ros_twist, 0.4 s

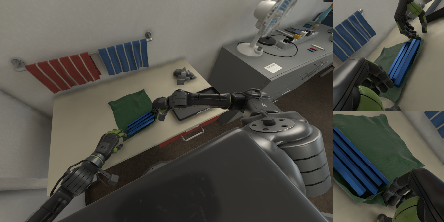R 407 -139 797, 3 2 -100, 89 46 4, 22, tips 15 28 124, 21 65 125, 4 66 125, -12 64 122, -28 66 109. L 334 92 805, 33 -27 -90, -68 59 -43, 31, tips 15 -24 124, 21 -70 125, 4 -70 125, -13 -70 122, -28 -72 110. Base. Head -26 57. Camera 83 -30 1349, 49 -23 -84, -44 -90 0

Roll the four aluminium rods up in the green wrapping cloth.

right_twist: {linear: {x: -0.004, y: 0.004, z: -0.001}, angular: {x: 0.00, y: 0.00, z: 0.00}}
right_gripper: {position: 0.001}
right_thumb: {thumb_x: 0.001, thumb_y: 0.016, thumb_z: -0.003}
right_index: {index_x: -0.001, index_y: -0.017, index_z: -0.004}
right_middle: {middle_x: 0.000, middle_y: -0.009, middle_z: -0.001}
right_ring: {ring_x: 0.000, ring_y: -0.007, ring_z: 0.000}
right_little: {little_x: 0.000, little_y: -0.008, little_z: 0.000}
left_twist: {linear: {x: 0.000, y: 0.000, z: 0.000}, angular: {x: 0.00, y: 0.00, z: 0.00}}
left_gripper: {position: 0.031}
left_thumb: {thumb_x: 0.000, thumb_y: 0.000, thumb_z: 0.000}
left_index: {index_x: 0.000, index_y: 0.000, index_z: 0.000}
left_middle: {middle_x: 0.000, middle_y: 0.000, middle_z: 0.000}
left_ring: {ring_x: 0.000, ring_y: 0.000, ring_z: 0.000}
left_little: {little_x: 0.000, little_y: 0.000, little_z: 0.000}
cmd_vel: {linear: {x: 0.000, y: 0.000}, angular: {z: 0.000}}
head: {pan: 0.00, tilt: 0.00}
